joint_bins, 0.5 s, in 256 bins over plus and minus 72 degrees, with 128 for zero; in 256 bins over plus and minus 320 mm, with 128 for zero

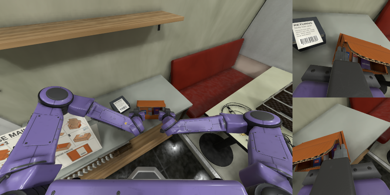R joints 80 44 67 125 -147 -93 139, 514 -125 100, 85 -2 -52, -7 -99 -8, 2. L joints 97 22 52 118 -132 -96 158, 514 60 99, 85 2 -52, 7 -99 8, 2. Torso joints 830. Base. Camera 126 0 683, 65 0 -76, 0 -100 0

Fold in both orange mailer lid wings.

144 127 139 118 182 137 97 0 143 133 137 119 171 154 85 0 128 128 128 128
